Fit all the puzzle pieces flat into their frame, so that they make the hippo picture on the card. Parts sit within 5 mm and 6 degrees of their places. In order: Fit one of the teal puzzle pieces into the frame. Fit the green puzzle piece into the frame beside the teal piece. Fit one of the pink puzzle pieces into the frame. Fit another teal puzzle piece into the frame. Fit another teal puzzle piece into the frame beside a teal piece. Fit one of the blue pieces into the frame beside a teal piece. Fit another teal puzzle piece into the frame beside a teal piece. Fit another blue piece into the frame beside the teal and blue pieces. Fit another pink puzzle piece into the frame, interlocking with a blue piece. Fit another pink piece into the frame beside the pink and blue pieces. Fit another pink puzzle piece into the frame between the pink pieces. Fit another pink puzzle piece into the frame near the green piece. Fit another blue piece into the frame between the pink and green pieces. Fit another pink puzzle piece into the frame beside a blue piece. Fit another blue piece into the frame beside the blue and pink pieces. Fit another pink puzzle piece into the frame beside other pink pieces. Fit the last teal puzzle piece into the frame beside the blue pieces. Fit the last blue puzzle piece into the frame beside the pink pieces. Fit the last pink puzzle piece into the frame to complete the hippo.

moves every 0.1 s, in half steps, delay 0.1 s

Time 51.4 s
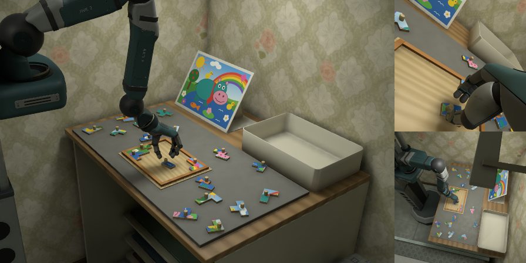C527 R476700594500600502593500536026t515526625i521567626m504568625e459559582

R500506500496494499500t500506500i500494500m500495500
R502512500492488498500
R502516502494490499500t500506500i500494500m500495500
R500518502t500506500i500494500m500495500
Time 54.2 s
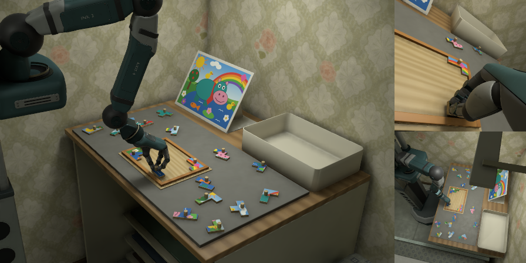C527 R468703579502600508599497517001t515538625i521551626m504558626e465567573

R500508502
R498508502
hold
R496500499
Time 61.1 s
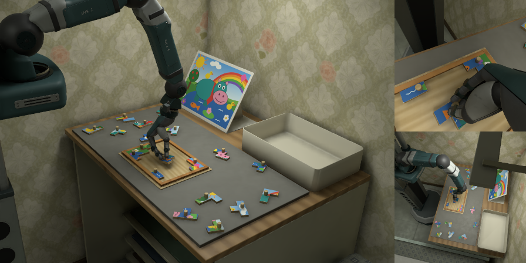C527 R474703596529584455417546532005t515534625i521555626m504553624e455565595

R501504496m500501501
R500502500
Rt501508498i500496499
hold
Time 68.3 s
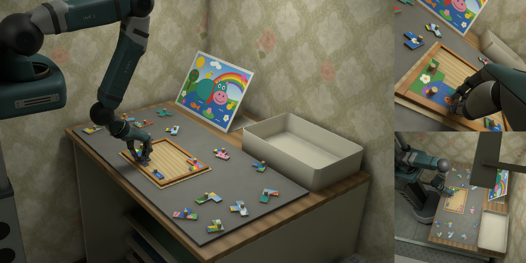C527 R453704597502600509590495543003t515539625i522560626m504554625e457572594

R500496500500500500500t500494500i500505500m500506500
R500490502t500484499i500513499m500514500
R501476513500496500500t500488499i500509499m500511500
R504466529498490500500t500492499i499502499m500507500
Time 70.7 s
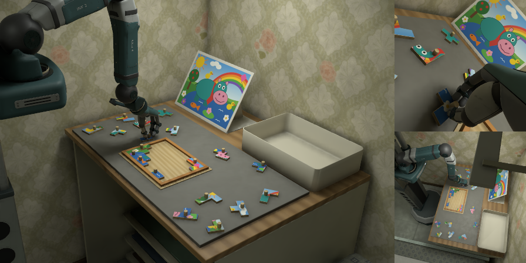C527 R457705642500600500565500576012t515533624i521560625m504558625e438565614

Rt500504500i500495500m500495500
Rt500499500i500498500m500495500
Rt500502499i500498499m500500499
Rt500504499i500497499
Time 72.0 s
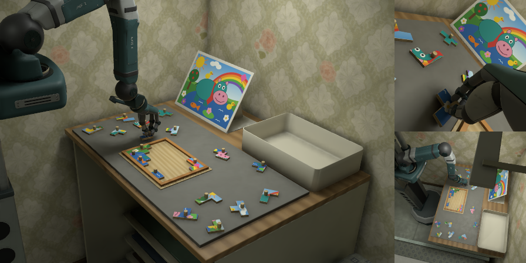C527 R458701642500600500565500576004t515536624i522557626m504553624e438562613

R523444438474468480500
R532468415462454478500
R539494402453448480500
R541516404451448488500i499496498
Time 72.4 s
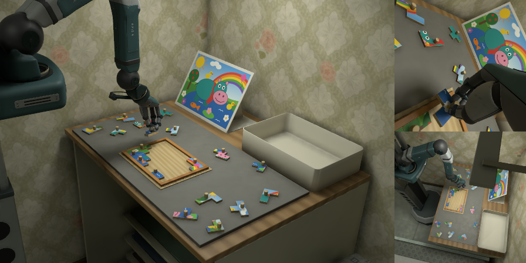C527 R465692623520595476538515591004t515536624i522557626m504553624e441549603

R536532416456452497500
R523540448471470500500
R511540478
R506530489498500502500
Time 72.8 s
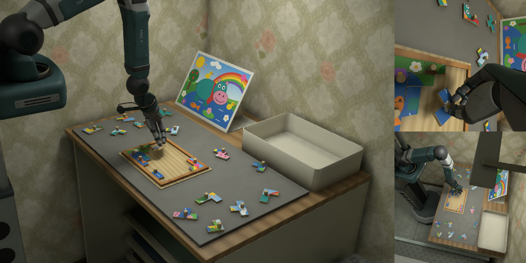C527 R470700611529588463517534593004t515536624i521557625m504553624e447554599

R508518490500504500500
R508512490500504500500
R506510491
R506508493500502500500
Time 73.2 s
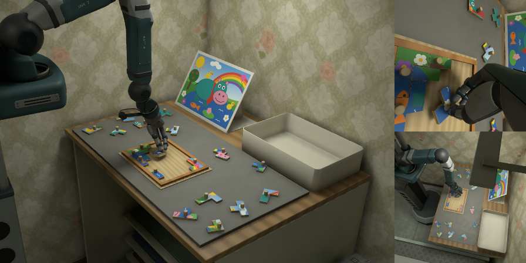C527 R471703610528588462518534592004t515535625i521556625m504553625e449557599

R506506493i500498500
R504504493500502500500
hold
hold
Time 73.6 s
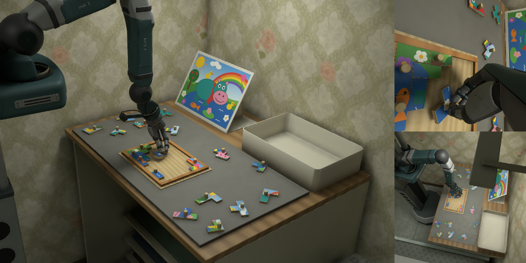C527 R472703609528588461520534592005t516535625i521556625m504554625e450558598

hold
R500502498500500498500t500502499i500499500m500499500
R500502498503500497500t500501500i500501500m500500501
Rt500498500i500503500m500502500
Rt500496500i500505500m500505500
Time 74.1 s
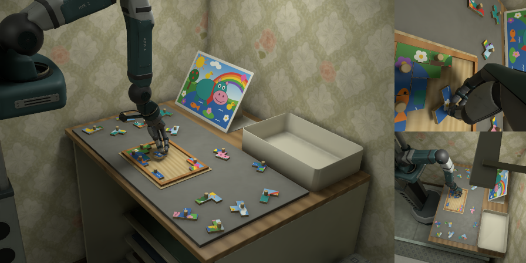C527 R472703609529588462520533592005t516534625i521555625m504554625e450558598

R500498498t500490499i500512500m500513499
R500490498500502500500t500490499i500514500m500512500
R502472498509512498500t500494499
R502460498517526497500t499499500i500503500
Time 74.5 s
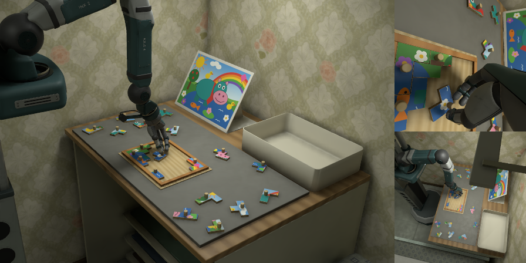C527 R472703608529588462521533592023t516527624i521565625m504564625e450557598

R505466495531548500500
R508482493542568503500i500498501
R508494491547576508500
R508504490544572513500
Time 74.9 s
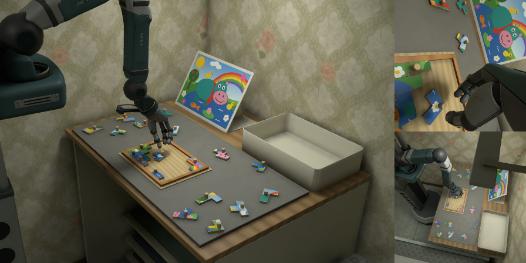C527 R472696608517595474553513584028t515525624i521568625m504567625e450553594

R506516491534558513500
R506522493525540509500
R503516497513522505500
hold
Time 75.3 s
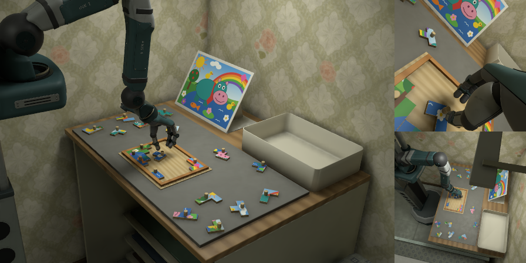C527 R473699607502600497583500555027t515525624i521568626m504568625e454558592

hold
hold
R497506497500502502500t500505500i500494500m501495500
R493512494502504502500
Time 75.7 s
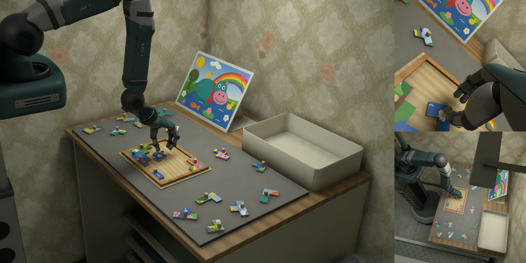C527 R473700607501600499585500552027t515525624i521568626m504568625e454559592

R495516497i500494500m500495500
R498518500t500504500i500493500m500495500
R500514500t500504500i500494500m500495500
R500508500t500504500i500493499m500495500
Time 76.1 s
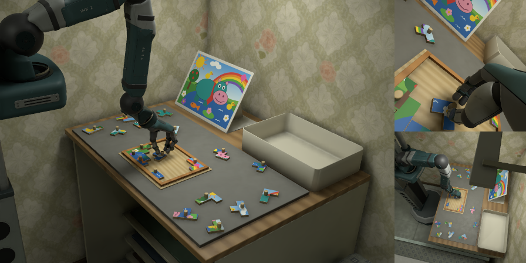C527 R472703607500600500586500551016t515531624i521561626m504562625e455562592

Rt500504500i500493499m500495500
R500502500t500502500i500496500m500495500
Rt500499500i500499500m500495500
Rm500495500
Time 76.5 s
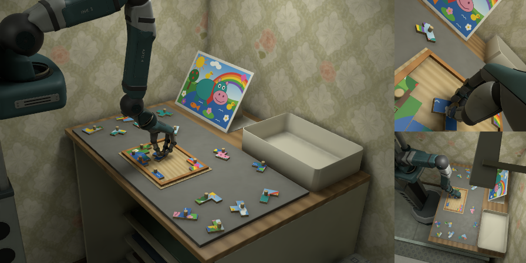C527 R472704607500600500586500551007t515533625i521555626m504556625e455563592

R500496498t501506498i500495498m500500499
R501476494500502500500t501507498
R503456484500504500500
R512456451500514500500
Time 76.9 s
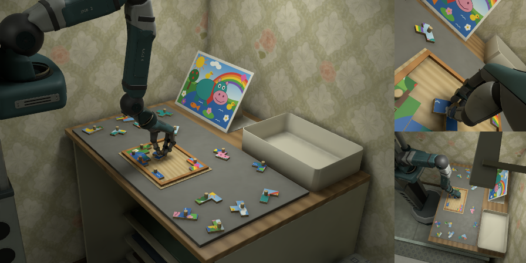C527 R472702606500600500586500550005t515534624i521554626m504553625e455561592

R519466418502524500500t501505499
R525482399502530500500
R527496391500532500500
R526508395500530500500
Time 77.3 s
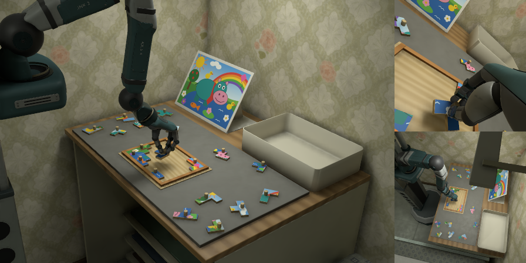C527 R476695591500600501593500536005t515534624i522554626m504554625e458554580

R522516405500528500500
R515526440500518500500i499495498m500499500
R505532475
R501522494
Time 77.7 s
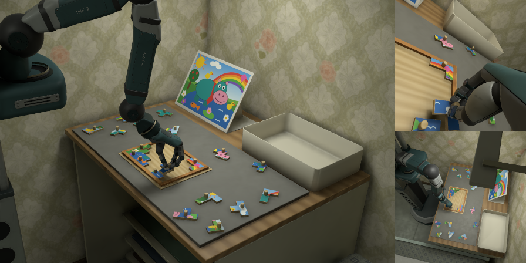C527 R480698573500600501599500517005t515534624i522554626m504554625e463558566

hold
hold
R500500498
hold
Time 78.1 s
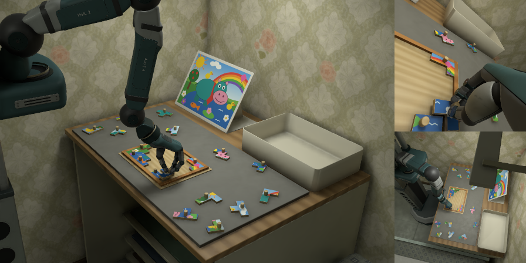C527 R481701572500600501599500517005t515534624i521554625m504554625e464561565

hold
hold
R499502496505506497500
R499504496509512494500
R500504498507510495500
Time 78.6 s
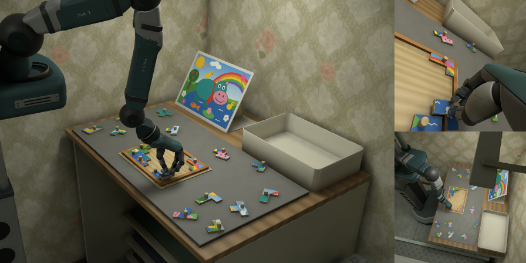C527 R481701572501600502599499515005t515534624i521554625m504554625e465561565

R500502498
R500504498
R500506500
R500508500
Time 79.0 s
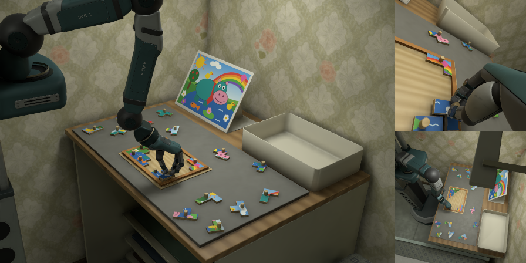C527 R481702572503600505599497511005t515534624i521554625m504554625e465563565

R500508500
hold
hold
hold
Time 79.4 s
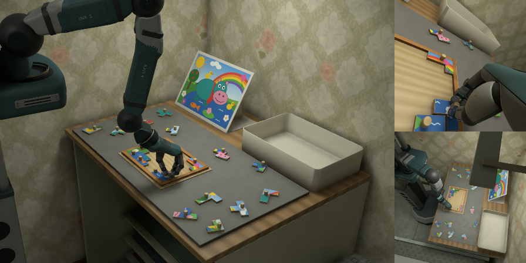C527 R481703572503600505599497511005t515534624i521554625m504554625e466565565

R498504500
R498506500
R498504500
R498502500
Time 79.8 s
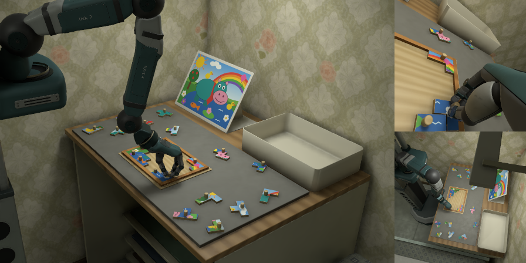C527 R480704572503600505599497511005t515534624i521554625m504554625e466566565

hold
R500502500
hold
hold
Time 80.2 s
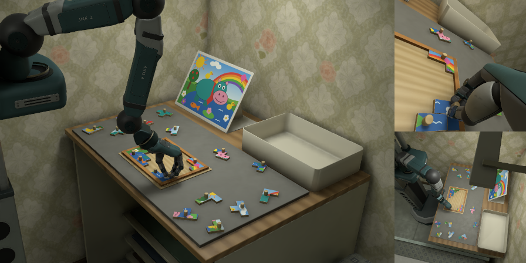C527 R480704572503600505599497511005t515534624i521554625m504554625e466566565

R500500498501500496500t502504499i500497499
Rt501501500i500499500
R500500500500500498500t500499500i500501500m500501500
Rt500497500i500503500m500504500
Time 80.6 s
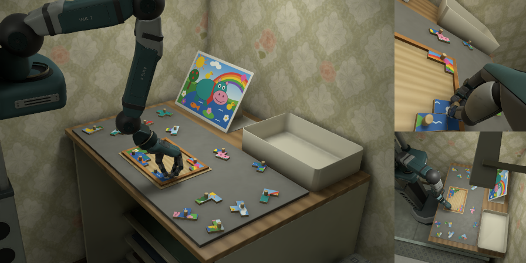C527 R480704572505600505599495511005t515534624i521555626m504553625e466567565

R500496500t500495500i500505500m500506500
R502490500t500489500i500514500m500512501
R512476502t500494500i500511500m500511501
R527466508498498500500t500497500
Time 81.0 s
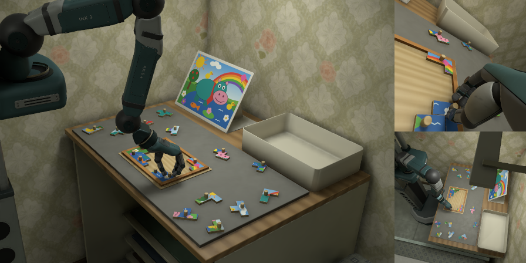C527 R481703572505600505599494511021t515527624i521563626m504562625e466566565

R562474517498496500500
R593488526498496502500
R606496529497496503500
R610498529498496502500
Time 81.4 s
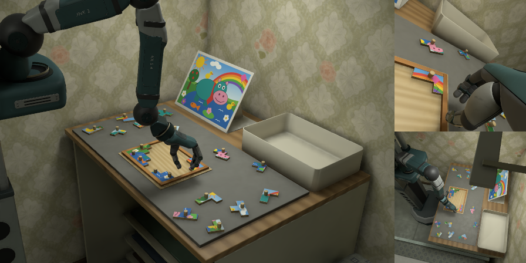C527 R496698576504600504599495513027t515526624i521568626m504568626e464559565

R610498529498496502500
R610498529498496502500
R608500529498496502500
R608500529498496502500
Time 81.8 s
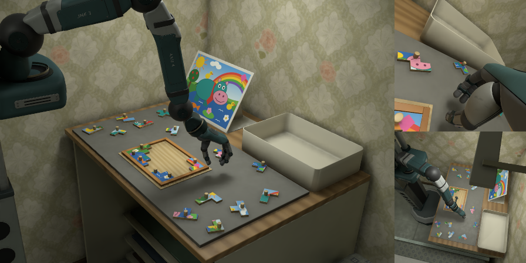C527 R520698582502600503599498517027t515526624i521568626m504568626e465562567

R608498531498496500500
R608498531498496500500
R606500529
R601504527498498500500
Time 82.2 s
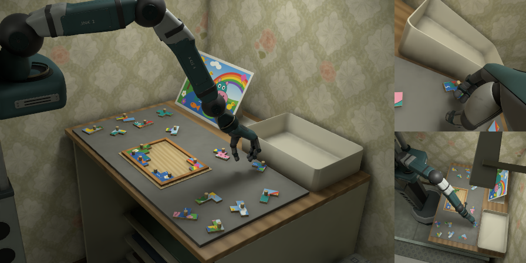C527 R544698589500600501598500520027t515526624i521568626m504568626e467572568

R577510520498498500500
R550516513
R525512505500500498500
R508506502
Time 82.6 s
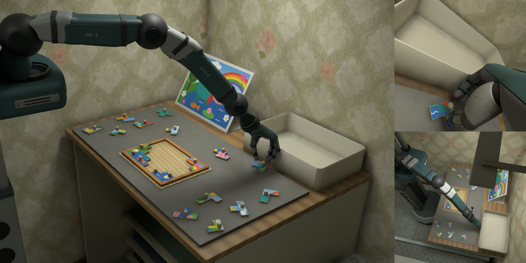C527 R559701593499600500598501521027t515526624i521568626m504567626e468588569

hold
hold
hold
hold
R500506500t500506500i500494500m500494500
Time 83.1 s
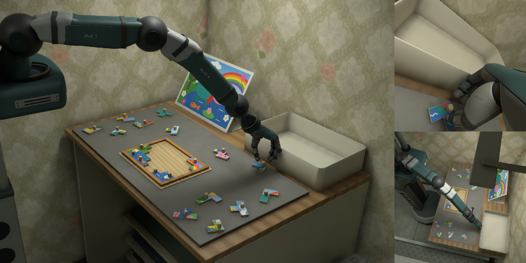C527 R560701593500600500598500521027t515526624i521568626m504568626e468589569

R502510500
R502516500i500494500m500494500
R502518500t500504500i500493500m500494500
R500516500t500504500i500494500m500494500
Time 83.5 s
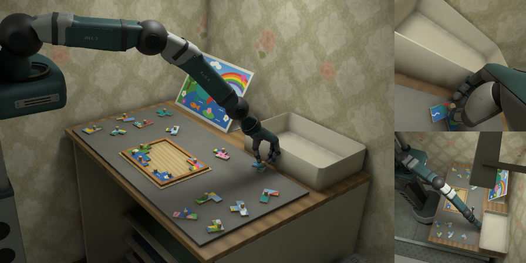C527 R560704593500600500598500521016t515531624i521562626m504561626e468592569

R500510500t500504500i500493500m500494500
Rt500504500i500493500m500494500
Rt500500499i500497500m500494500
Rt500503499i499496498m500499499
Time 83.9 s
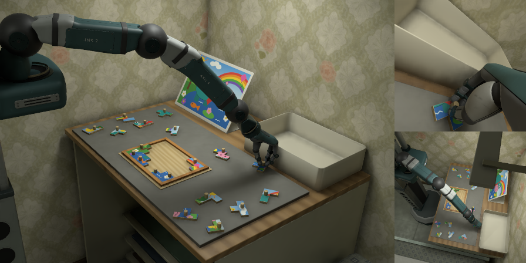C527 R560705593500600500598500521006t515534625i522556627m504554626e468595569

Rt501505498i499496497
R500496500i499497498
R500474500t501507499i500496499m500499500
R494450499502504500500t501505499
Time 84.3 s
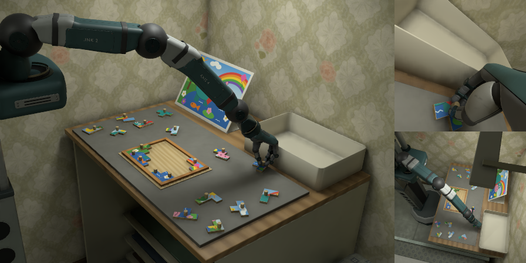C527 R560703593500600500598500521005t515535624i521556626m504554625e468592569

R470440489515524505500
R443444480530546511500
R426466472537558518500
R420496471538564522500
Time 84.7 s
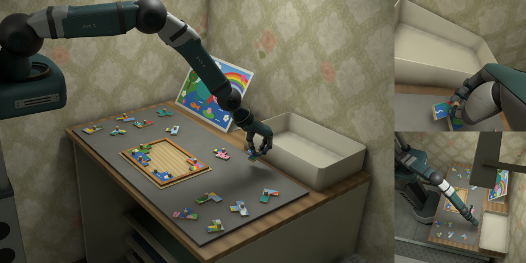C527 R551693591497599516600503498004t515535624i522555626m504553625e468576568

R428530474533560525500
R441552479526550524500
R464556488515530515500
R486544497
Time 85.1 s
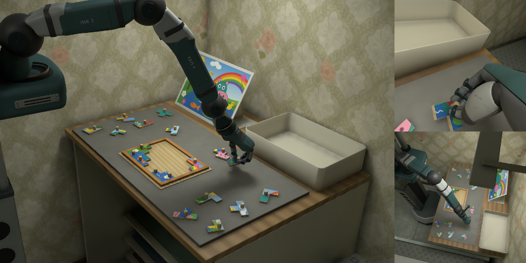C527 R537700587493591540589524461004t515535624i522555626m504553625e467570566

R497528503
R498512508
R498504510500498502500
R498502508
